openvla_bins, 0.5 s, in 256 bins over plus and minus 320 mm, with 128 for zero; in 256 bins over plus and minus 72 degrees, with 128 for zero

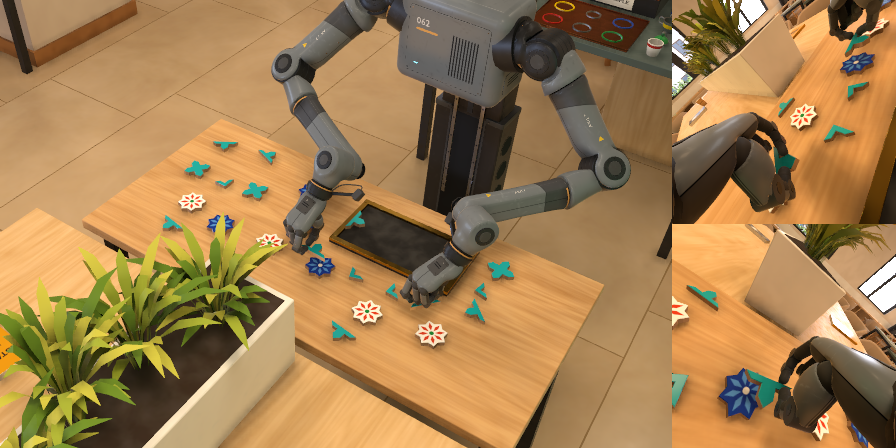R -74 57 1878, -4 74 68, -70 46 -54, 0, tips 17 35 108, 25 55 110, 6 45 64, -13 42 57. L 195 173 1756, -3 74 67, 89 -29 36, 7, tips 17 -30 108, 25 -61 109, 6 -45 64, -14 -42 57. Base. Camera 1364, 3 -74 -67

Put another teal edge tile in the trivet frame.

164 120 143 128 127 127 0 128 128 128 128 128 128 128 128 128 128 128 128 154 101 165 129 89 93 0 128 128 128 128 128 128 128 128 128 128 128 128 128 128 128
